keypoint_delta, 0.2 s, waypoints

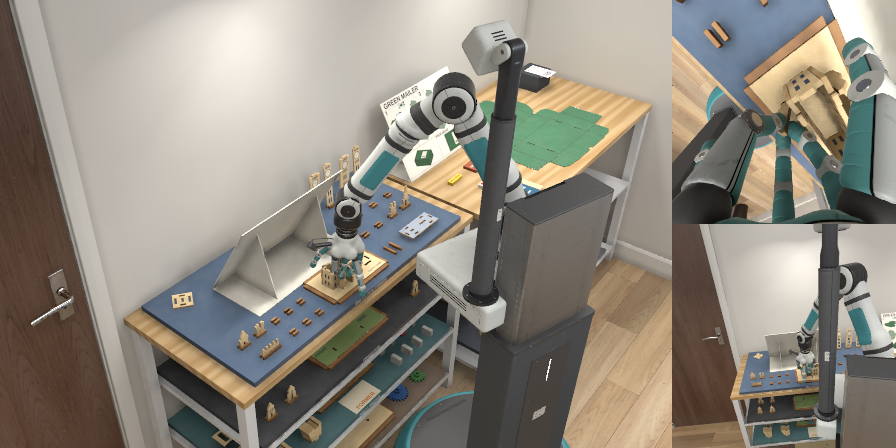R 10 1372 1686, -5 100 5, 63 -1 77, 3, tips 0 -9 146, 90 -29 145, 6 8 147, -7 8 147, -90 -29 145. Base. Camera 1461, -1 58 81, 100 1 0

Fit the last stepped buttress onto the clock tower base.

R499504499504501504498501497t500515491i500500500m490487490r507489493l500500500
